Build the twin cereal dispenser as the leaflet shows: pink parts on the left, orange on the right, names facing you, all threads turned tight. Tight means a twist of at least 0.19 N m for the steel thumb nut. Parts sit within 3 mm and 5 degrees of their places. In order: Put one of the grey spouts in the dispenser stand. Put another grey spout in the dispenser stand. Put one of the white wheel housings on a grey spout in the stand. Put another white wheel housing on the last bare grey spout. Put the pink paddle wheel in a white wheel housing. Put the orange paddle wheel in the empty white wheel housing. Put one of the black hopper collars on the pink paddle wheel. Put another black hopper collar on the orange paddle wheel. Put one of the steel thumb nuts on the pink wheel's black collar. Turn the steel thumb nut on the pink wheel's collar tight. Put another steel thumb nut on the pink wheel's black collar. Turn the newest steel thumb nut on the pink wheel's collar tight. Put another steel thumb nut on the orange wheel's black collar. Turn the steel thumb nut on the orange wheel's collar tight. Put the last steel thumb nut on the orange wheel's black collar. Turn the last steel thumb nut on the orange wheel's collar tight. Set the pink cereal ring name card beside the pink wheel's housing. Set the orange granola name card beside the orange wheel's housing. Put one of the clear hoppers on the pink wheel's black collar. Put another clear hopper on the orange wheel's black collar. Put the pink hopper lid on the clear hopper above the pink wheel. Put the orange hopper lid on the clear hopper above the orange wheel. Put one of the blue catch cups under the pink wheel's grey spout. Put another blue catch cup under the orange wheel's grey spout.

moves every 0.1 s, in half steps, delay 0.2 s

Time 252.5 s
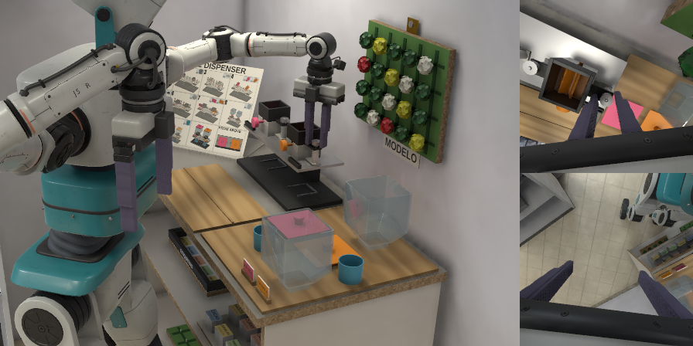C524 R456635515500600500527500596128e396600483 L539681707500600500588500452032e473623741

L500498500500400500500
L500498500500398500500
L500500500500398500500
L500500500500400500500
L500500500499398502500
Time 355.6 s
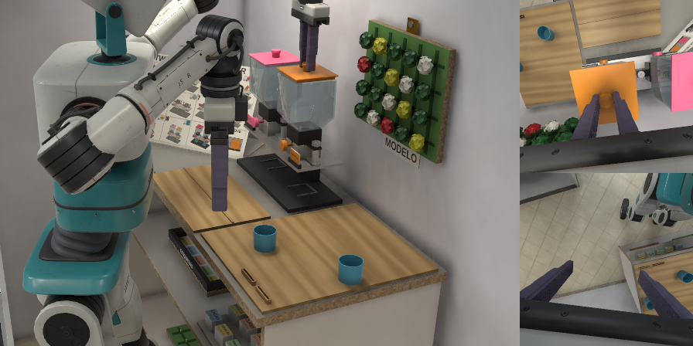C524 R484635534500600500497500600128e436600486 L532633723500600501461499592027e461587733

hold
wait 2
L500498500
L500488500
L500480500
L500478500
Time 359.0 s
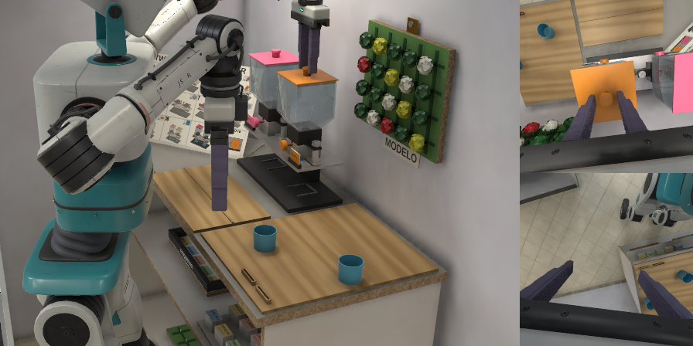C524 R484635534500600500497500600128e436600486 L533633723501600500459500591042e460587733

L495488427506504487500e481482500
L494502410508506484511e480482502
L488514404507506481500e482490506
L484522406506506478505e484494507
L483534412507508476500e487496506
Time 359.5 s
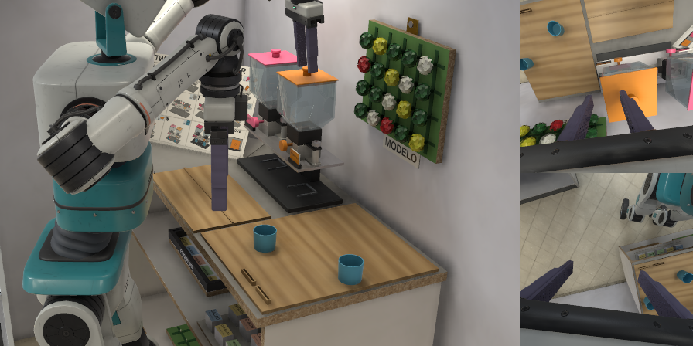C524 R484635534500600500497500600128e436600486 L531629705513599506462499593053e457582732

L482542417507508476505e492496502
L483556424507506476500e500500500
L484568434506506478504e507502497
L484576441503508479500e512504496
L484582449503508479505e521506489
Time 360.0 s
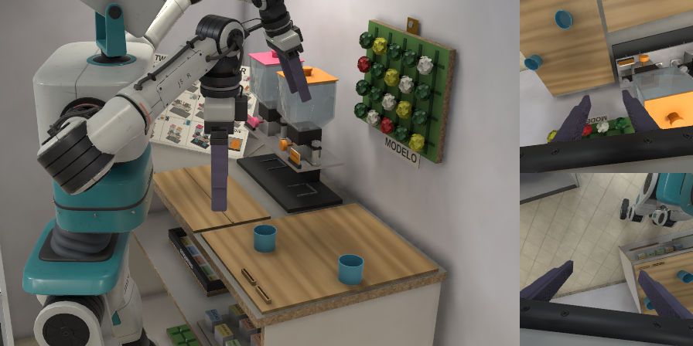C524 R484635534500600500497500600128e436600486 L526641682535593513468499595067e455581733

L485582451505506480500
L487582452505506480504
L487582452505506480500
L484582453505506480500
L481582454505506477500e576526424
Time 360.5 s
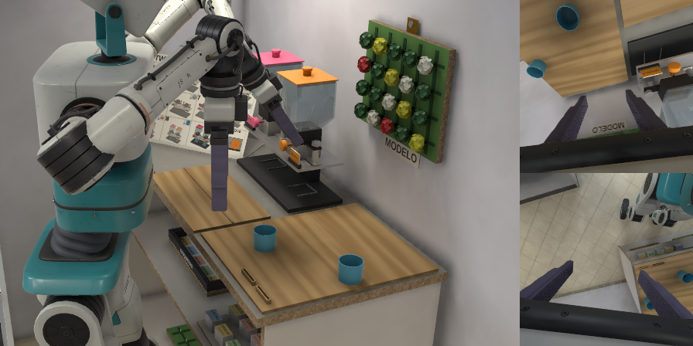C524 R484635534500600500497500600128e436600486 L522664668555583515474500597076e463582727

L480580453506508475504e581540409
L475576452506508475500e585576406
L470574454505508473500e580608406
L469572455503508472500e564616394
L468566457502508473500e542612388
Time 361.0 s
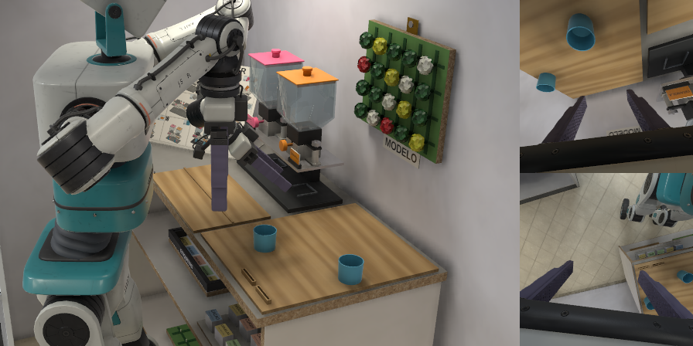C524 R484635534500600500497500600128e436600486 L516686655573567515480499598080e485593705

L472550465503506479500e521590403
L479536476502504485500
L488518488502502492500
L497506498
hold
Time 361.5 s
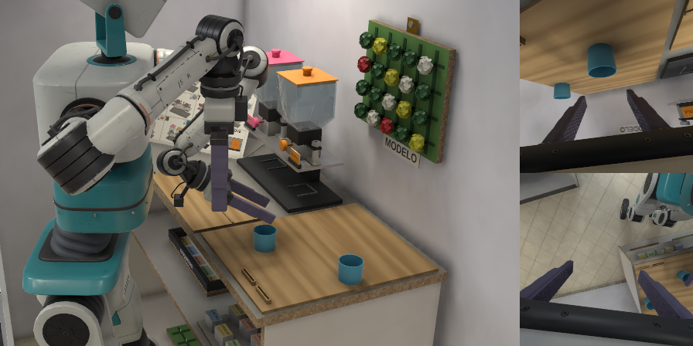C524 R484635534500600500497500600128e436600486 L508701646586550512486500599080e495620678

hold
L500516500
L500534500e499538506
L500544500e498552515
L499546502497500501500e495554520
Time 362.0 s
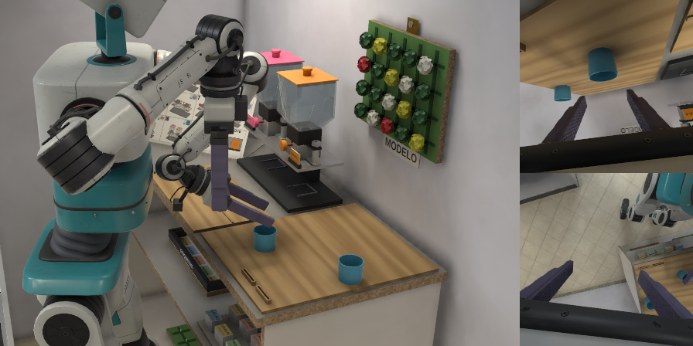C524 R484635534500600500497500600128e436600486 L508704645586550512486500599080e495623677

L500544500e494550522
L500540500e491550523
L498534499e490546524
L500528500e489538522
L500518500500502500500e493522512
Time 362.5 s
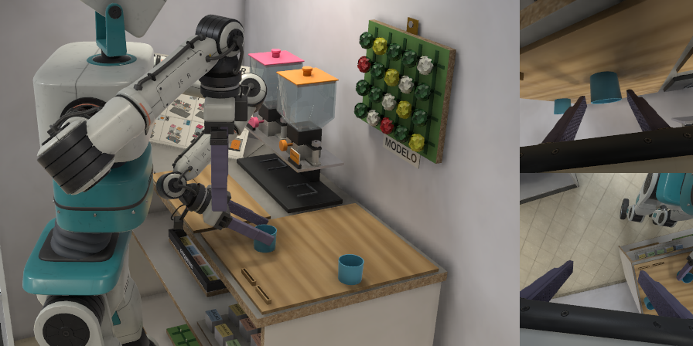C524 R484635534500600500497500600128e436600486 L508716646586550512486501599080e493638682

Le497508505
hold
L500498500500500500460
L500498500500500500460
L500500500500500500460
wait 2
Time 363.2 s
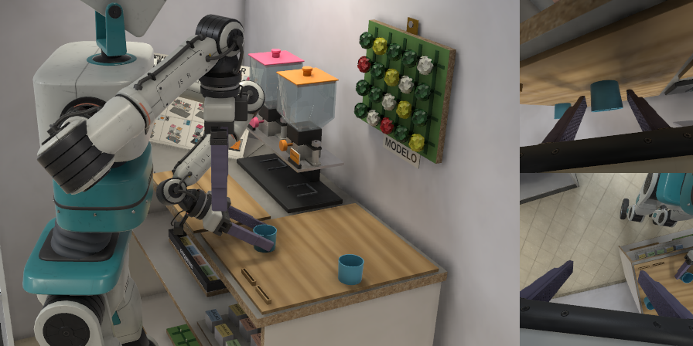C524 R484635534500600500497500600128e436600486 L508718646586550512486500599080e492643685

hold
L501500498500500500460
L501500498500500500490
L500500500500500500490
L500500500500500500490
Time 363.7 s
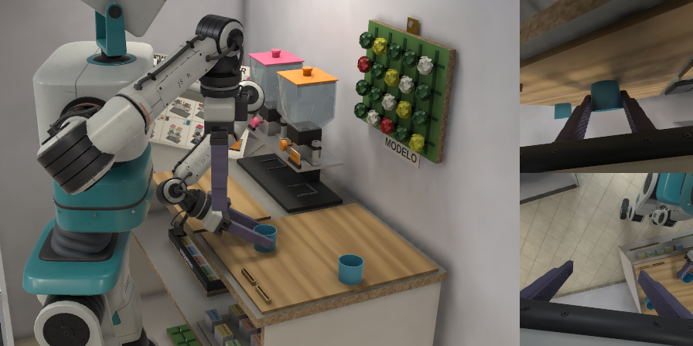C524 R484635534500600500497500600128e436600486 L508719646586550512486500599056e492643685

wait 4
L496486519e498498527
L493472543500498500500e494496557
L493474573500494500500e481502594
L491482595500492500500e463508623
L491486607501494498500e447502634
L492486610501494498500e431492634
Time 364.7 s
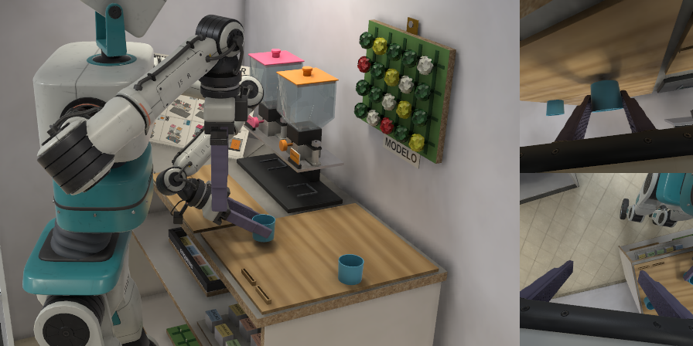C524 R484635534500600500497500600128e436600486 L507714655585551514484500599056e490643697

L497490610500492500500e411484636
L507492609498492499500e395474628
L514494609499492497500e380468617
L518498609501494498500e368468598
L523500609500494500500e366470575
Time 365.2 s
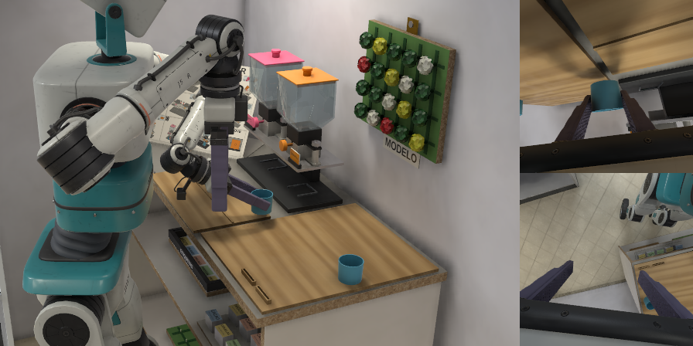C524 R484635534500600500497500600128e436600486 L506711685584551519477501597056e469639735

L524498608500492500500e373474556
L516498608500492500500e381476538
L504500610500494500500e389474524
L487500611500494500500e402468515
L471498606500492500500e411466507
